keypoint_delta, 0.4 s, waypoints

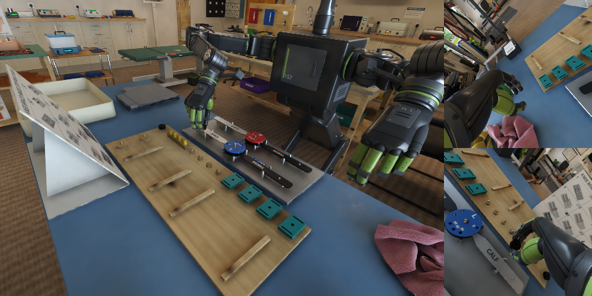R -53 355 681, 0 100 1, -48 1 -88, 20, tips 15 28 124, 24 63 125, 6 63 125, -10 43 56, -22 42 51. L 280 260 328, 1 100 -1, 75 0 66, 24, tips 15 -27 125, 24 -67 125, 6 -67 125, -10 -40 66, -21 -39 60. Base. Camera 440, 2 55 84, 100 -4 0

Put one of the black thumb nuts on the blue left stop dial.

R581501458489500487511499510t501515496i499492498m500493497r500499500l500500500 L500500500504500503497500497t500501500i500500499m500500500r500501500l501500500
